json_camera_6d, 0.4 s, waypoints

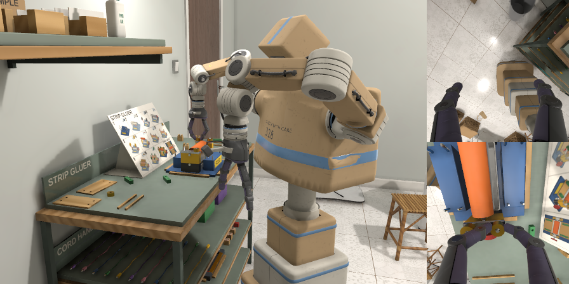R -72 -22 1809, 0 97 23, -91 -10 40, 18, tips 0 -18 145, 0 17 146. L 55 133 952, 1 97 24, -42 -22 88, 126, tips 0 75 146, 0 -74 147. Base. Camera 1354, -1 -97 -24
{"right": {"position": [-0.072, -0.022, 1.809], "rotation": [-0.414, 0.215, -0.884, -0.910, -0.095, 0.403], "gripper": 0.018, "thumb": [0.000, -0.018, 0.145], "index": [0.000, 0.017, 0.146]}, "left": {"position": [0.055, 0.133, 0.952], "rotation": [-0.907, 0.112, -0.407, -0.422, -0.215, 0.881], "gripper": 0.126, "thumb": [0.000, 0.075, 0.146], "index": [0.000, -0.074, 0.147]}, "base": [0.000, 0.000, 0.000]}

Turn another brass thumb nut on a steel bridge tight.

{"right": {"position": [-0.070, -0.023, 1.814], "rotation": [-0.423, 0.222, -0.878, -0.906, -0.098, 0.412], "gripper": 0.028, "thumb": [0.000, -0.023, 0.146], "index": [0.000, 0.021, 0.146]}, "left": {"position": [0.055, 0.132, 0.953], "rotation": [-0.907, 0.113, -0.407, -0.422, -0.216, 0.880], "gripper": 0.126, "thumb": [0.000, 0.075, 0.146], "index": [0.000, -0.074, 0.147]}, "base": [0.000, 0.000, -0.001]}
